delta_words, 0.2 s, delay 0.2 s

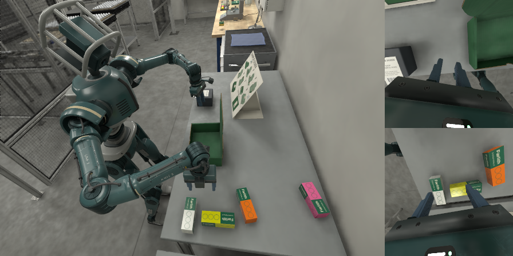R -37 658 348, -1 100 0, 100 1 -7, 78. L -18 661 896, 15 99 -5, -44 2 -90, 30. Base. Camera 1701, -8 69 72, 99 11 0

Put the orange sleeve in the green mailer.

R left 1 L right 0 B515472557
